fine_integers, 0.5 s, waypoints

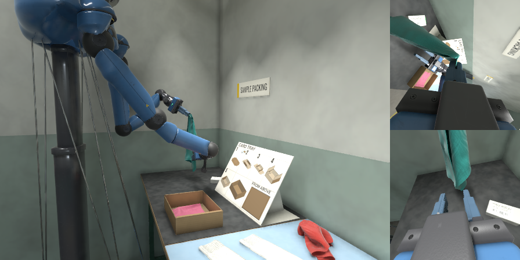R 518 129 170, -16 92 -37, 99 17 0, 37. L 479 245 422, 71 -46 -53, 45 -28 85, 3. Base. Camera 298 -1180 462, 16 98 -10, 99 -16 -1
51832,12883,17009,-13275,-15778,-9016,3667,47906,24532,42160,19188,10561,5777,265,0,0,0

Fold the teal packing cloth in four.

50838,16739,16684,-15122,-15051,-9884,3367,47810,24555,42248,19177,10547,5796,322,0,-11,-2
